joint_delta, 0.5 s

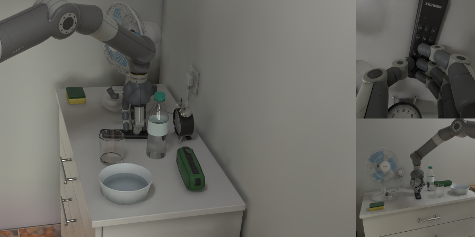R joints 62 69 9 55 -28 67 -69, 452 -611 40, 1 0 -100, 100 -4 1, 2, tips 0 -14 176, 30 12 178, 0 11 178, -30 11 178. Torso joints 828. Camera -1303 -167 967, 85 -29 -44, -29 -96 7

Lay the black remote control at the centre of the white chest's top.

R498487498514501500509528t500481500i500518500m500514499r500513500
